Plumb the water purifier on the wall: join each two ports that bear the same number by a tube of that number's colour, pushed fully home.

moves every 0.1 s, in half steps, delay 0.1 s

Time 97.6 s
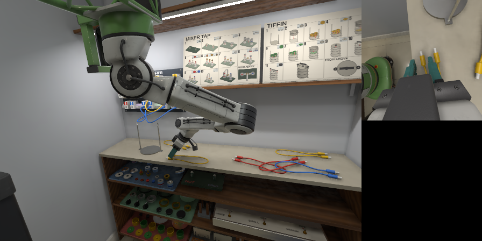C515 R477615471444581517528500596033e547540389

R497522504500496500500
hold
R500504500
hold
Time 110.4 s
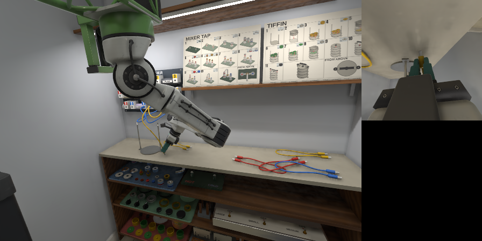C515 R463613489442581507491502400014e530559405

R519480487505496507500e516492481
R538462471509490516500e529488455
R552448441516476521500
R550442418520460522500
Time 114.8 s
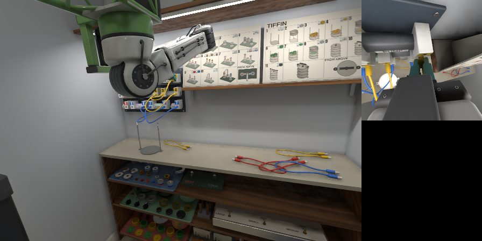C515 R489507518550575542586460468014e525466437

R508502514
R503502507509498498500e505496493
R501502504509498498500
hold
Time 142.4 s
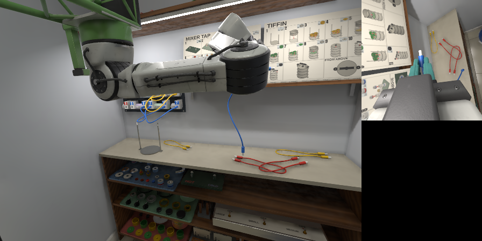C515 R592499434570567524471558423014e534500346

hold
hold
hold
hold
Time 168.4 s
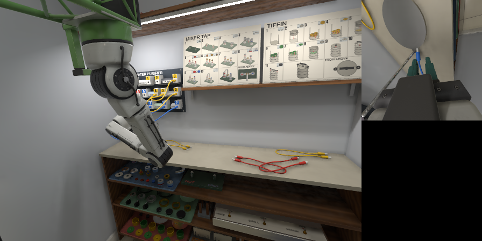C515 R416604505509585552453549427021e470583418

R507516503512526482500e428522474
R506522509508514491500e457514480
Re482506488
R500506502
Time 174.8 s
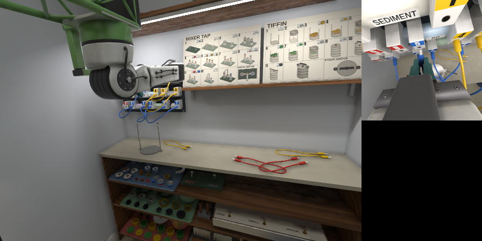C515 R430528534521580556593500464014e492495462

R504498513
R505498515
R507500518
R510500520
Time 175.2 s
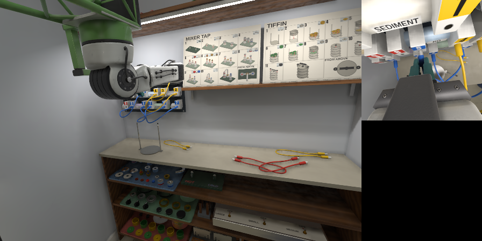C515 R430528537521580556593500464014e492496463

R514500523500500500500
R516500523498500500500
R520500526500500500500
R521500528e502494498
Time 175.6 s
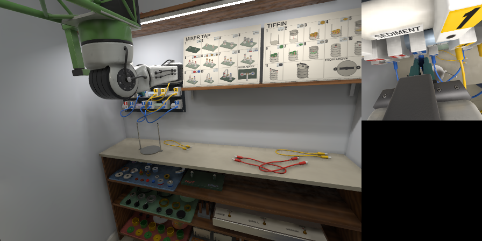C515 R431528539520582553594500465014e491496463

R518500524
R516500521
R510500514509502498500
R501500504511502496500
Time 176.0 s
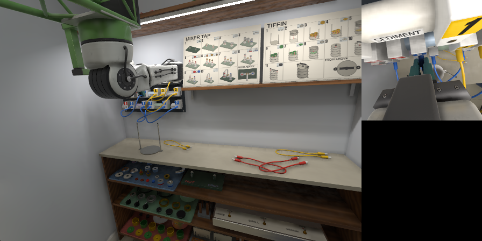C515 R431528540519583552594500465014e491495463

R500500502
hold
hold
R500500500500500500500
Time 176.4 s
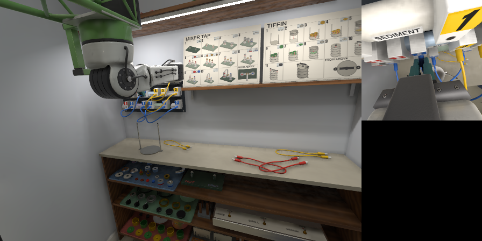C515 R432528540521581555593500464014e491495463

hold
hold
hold
R500500500500500500510
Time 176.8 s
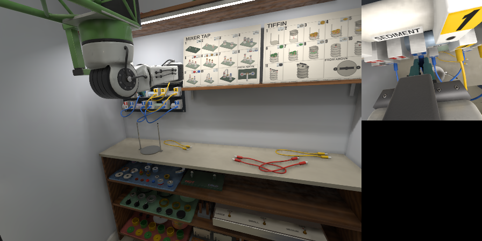C515 R431528540521581555593500464014e491495463

R498500500500500500507
hold
hold
hold
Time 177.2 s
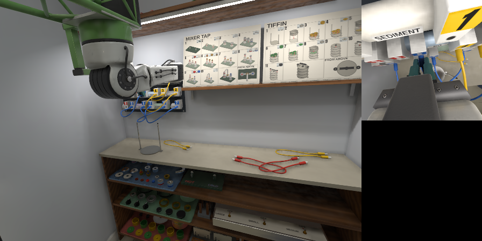C515 R431528540521581555593500464020e491495463

hold
R503488493500500500512
R509466475502500500500
R522444457
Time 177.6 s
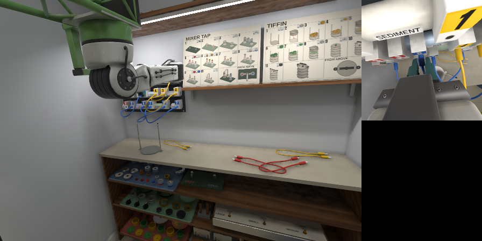C515 R431526538521581555593500464021e491495463

R552432443502502502500e556468462
R575432435501504504500e577440437
R591438430501504504500e586438421
R595448426499506504500e585466416
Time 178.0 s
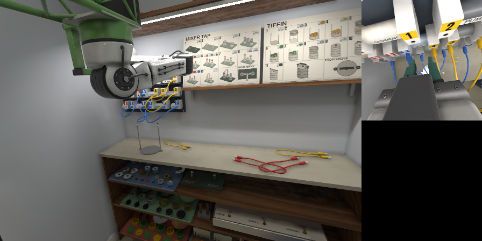C515 R446511524520580556593503463033e508484450

R600458425499506506500e583478408
R602468424497506506500e579466393
R604476422497508506500e574478388
R604488422497510506500e565504392
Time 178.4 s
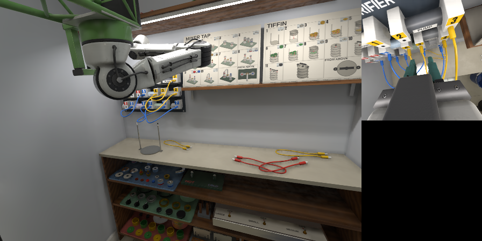C515 R465504511519581555591506459033e521480435

R608500425497510506500e559524391
R609508427497510504500e551532390
R611518431498510502500e543538390
R610528435498512502500e535544393
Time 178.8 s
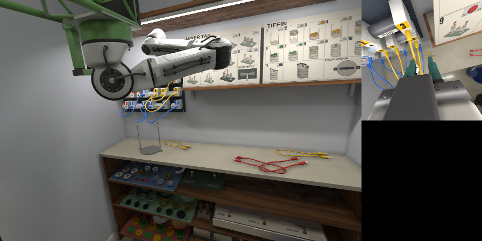C515 R488505495520583553588508453033e534483411

R610538437498514502500e526550395
R609544441496514499500e516550403
R608550443496516497500e509554410
R608554445498516498500e504554413
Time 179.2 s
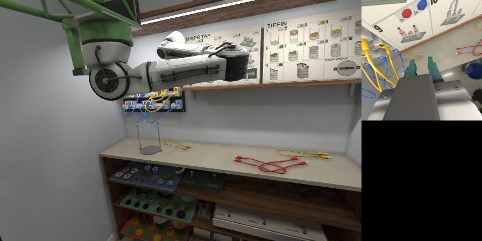C515 R512513483525584549583508444033e541494389

R608558447498518498500e497552420
R607560451496520497500e493548429
R605562451496520497500e490546437
R603564450496520497500e487544441
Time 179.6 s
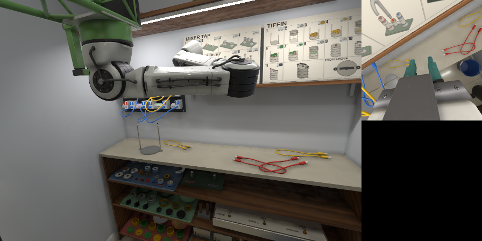C515 R538527471533584543573505432033e540508368

R603568450499522496500e484544446
R603568450499524496500e483542452
R601568450497524495500e482556466
R601568450497524495500
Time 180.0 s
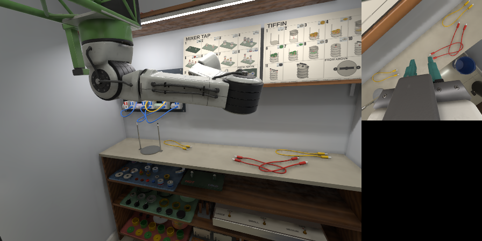C515 R558540462541584536563503422033e537515359

R599570449497526495500
R600568446499528496500e483536481
R600568444499528496500e487528485
R598566443499528496500e487530492
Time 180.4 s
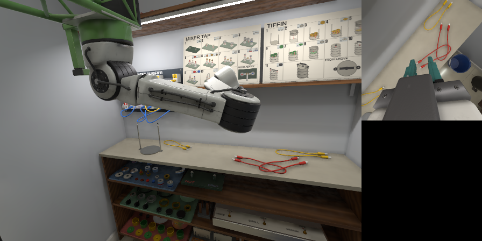C515 R583557449550583524544499410033e533527354

R597566441501528496500e489532496
R595562441501528496500e490528500
R590558444501526496500e493522505
R576548451503522496500e495518507
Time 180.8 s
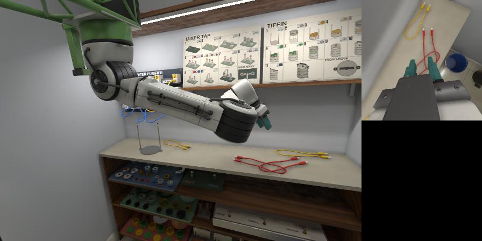C515 R601569438555582515528499404033e531532353

R555534466503514496500e497514506
R536518480502508498500
R516508493
hold
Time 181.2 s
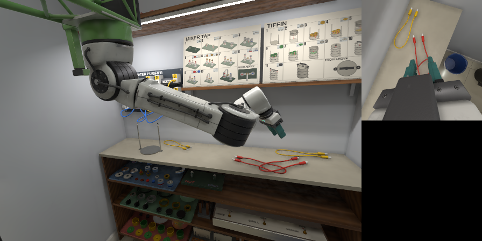C515 R612576432557581511519500402033e531535354

hold
hold
B502498500
B507488500
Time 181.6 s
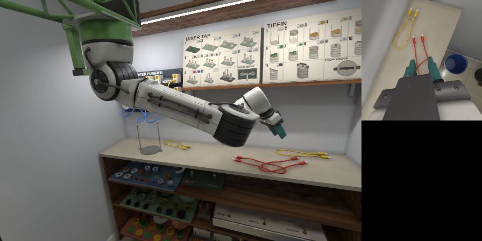C515 R612576432557581511519500402033e531535354

B513474500
B518464500
B520461500
B518465500
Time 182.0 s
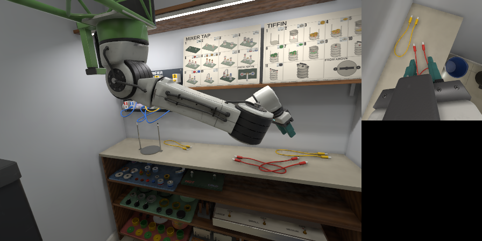C515 R628576434557581511519500402033e547535356

R500498500 B513475500
B506489500
hold
hold
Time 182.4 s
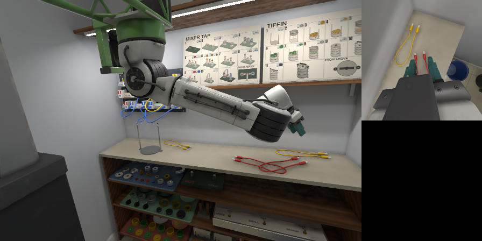C515 R636576435557581511519500402033e554535358

hold
hold
hold
R506524501
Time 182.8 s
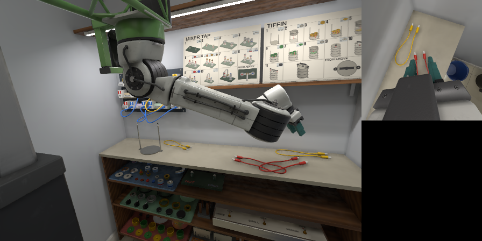C515 R635576435557581511519500402033e554535357

R514552501
R520580500e492532521
R525592499e491534527
R524596501e490536531
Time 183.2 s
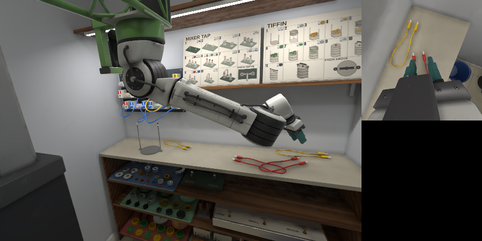C515 R639589435557581511518500402033e553539360

R522588500500500498500e492532531
R516568501
R510544500
R504520501
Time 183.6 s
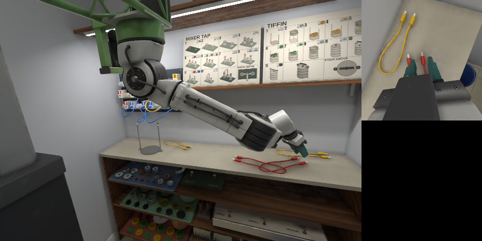C515 R643605435558581511518500402033e551545367

R500506500
hold
hold
hold
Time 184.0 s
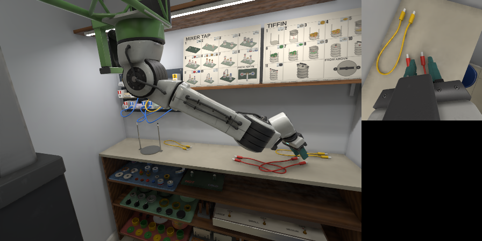C515 R643607435558581511518500402033e551547368

hold
hold
hold
hold
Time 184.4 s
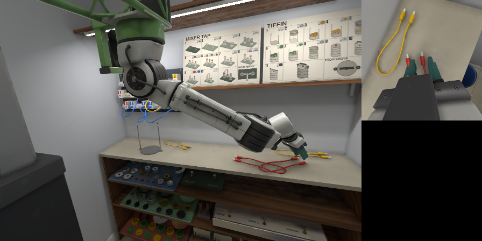C515 R643607435558581511518500402033e551547368

hold
hold
R500514500500502500500
R502530500
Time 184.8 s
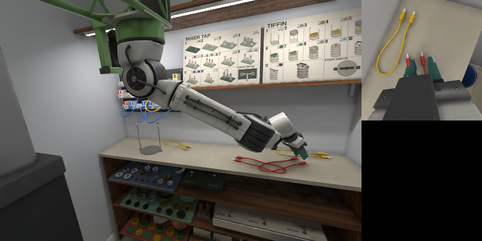C515 R643607435558581511518500402033e551547368

R504538501500504500500
R504538501
R502532502
R502520500
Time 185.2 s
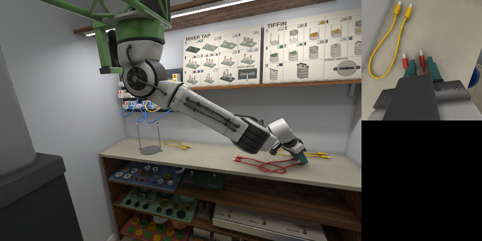C515 R644616435558581509516500401033e549550373

R502510500
hold
hold
R500498498500500500467
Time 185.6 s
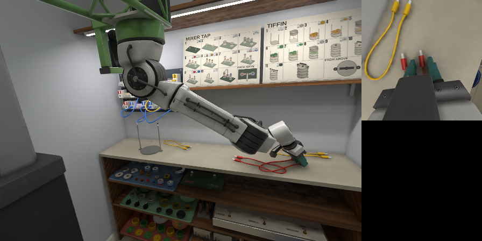C515 R644618435558581509516500401033e549551373

hold
hold
hold
hold
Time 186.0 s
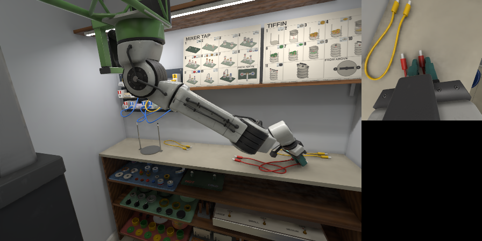C515 R644617435558581509516500401017e549551373

hold
hold
hold
R487472506504506501500e503490484
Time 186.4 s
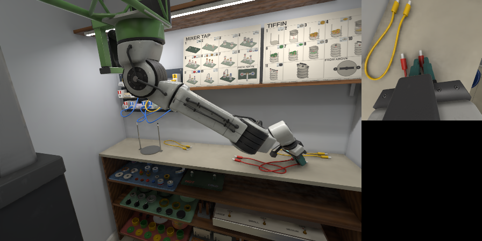C515 R644617435558581509516500401014e549551373

R471444513510512502500e502490470
R453422522520522504500e495498464
R442410526527530507500e488508467
R436402525527528507500e488508469
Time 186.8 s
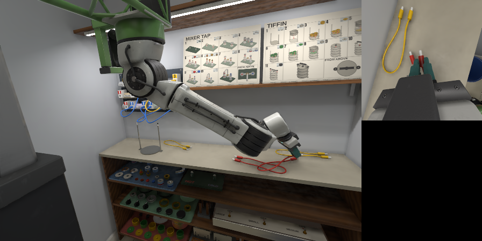C515 R635602439557581512501513401014e548550366

R435400522524520504500e491504474
R439396521518512503500e498494477
R448390519514506503500e507482485
R456388516510502502500e514472488
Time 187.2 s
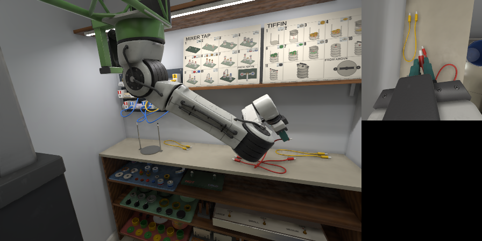C515 R624583443557581516491526404014e547551362

R465384514508500501500e520464492
R471382511508498501500e525456495
R476380510508496500500e525450497
R482378509506496499500e526446501
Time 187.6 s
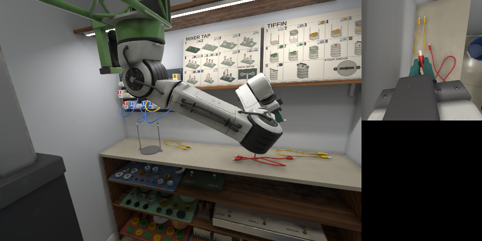C515 R617559445556580522491532406014e551543360

R486378508508496500500e526444503
R488380508510496500500e524444502
R491378506513498498500e522442502
R491378504514498499500e520442504
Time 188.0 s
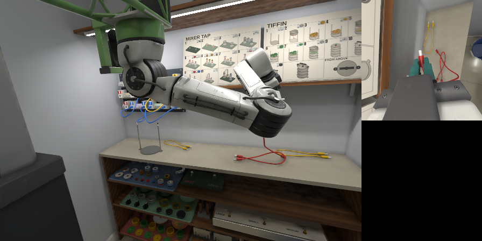C515 R613529447556577530494539408013e557529360

R491378502516500499500e517446505
R487386504519502497500e513454505
R483398505519502497500e510460502
R486422501513502498500
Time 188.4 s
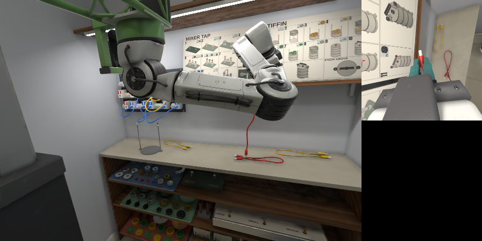C515 R610505448557572539494551414013e560518361

R492448500506502499500
R498474502
hold
hold
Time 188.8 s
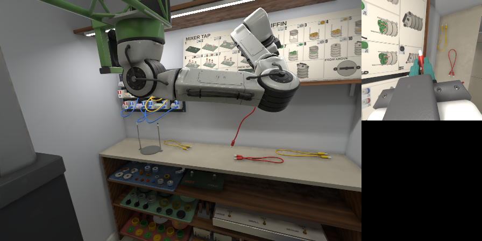C515 R609498448558571540493553416014e561514362

hold
hold
hold
hold
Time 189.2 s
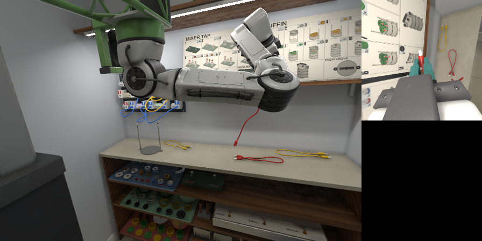C515 R609498448558571540493553416014e561514362

hold
hold
hold
hold
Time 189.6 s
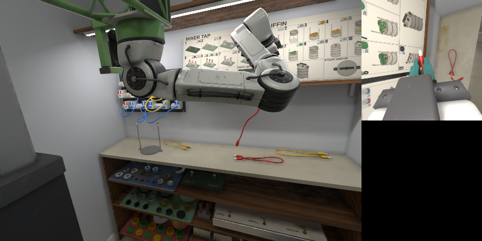C515 R609498448558571540493553416014e561514362

hold
hold
hold
hold
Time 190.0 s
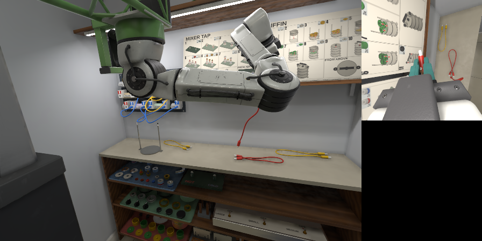C515 R609498448558571540493553416014e561514362

hold
hold
hold
hold
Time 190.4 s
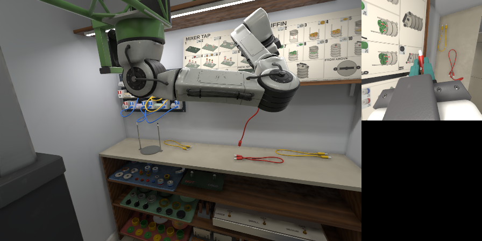C515 R609498448558571540493553416014e561514362

hold
hold
hold
hold
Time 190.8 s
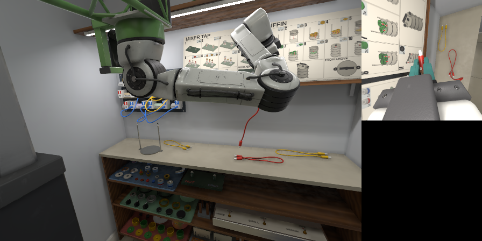C515 R609498448558571540493553416014e561514362

hold
hold
hold
hold
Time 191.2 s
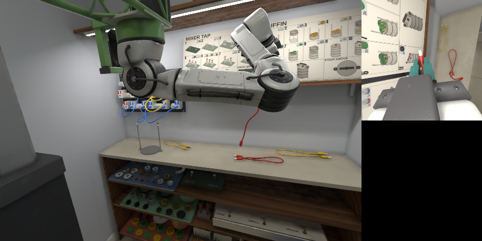C515 R609498448558571540493553416014e561514362

hold
hold
hold
hold
